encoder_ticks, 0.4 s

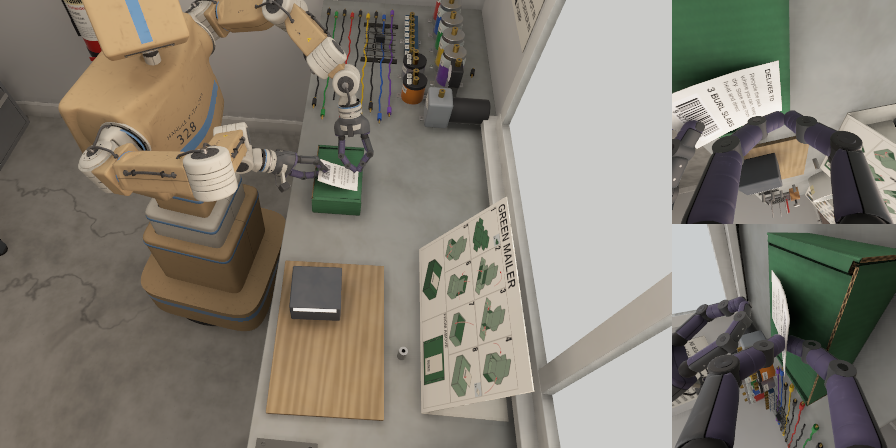R joints 115 10 -114 127 -57 -58 2, 469 -27 98, 79 40 -46, -46 -8 -88, 0, tips 0 -6 145, 0 7 146. L joints 121 -5 -123 56 -43 36 -4, 560 -6 117, 24 -37 -90, 97 17 19, 0, tips 0 7 145, 0 -6 146. Torso joints 363. Base. Camera 692 -817 1101, -12 53 -84, 97 25 2
3357,2157,750,3488,1400,1390,2075,0,0,-6,145,0,7,146,3423,1986,651,2680,1554,2455,2008,0,0,7,145,0,-6,146,363,0,0,2048

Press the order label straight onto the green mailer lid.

3357,2157,750,3488,1400,1390,2075,0,0,3,141,0,-3,142,3385,1995,653,2704,1569,2405,2008,0,0,5,144,0,-2,145,363,0,0,2048
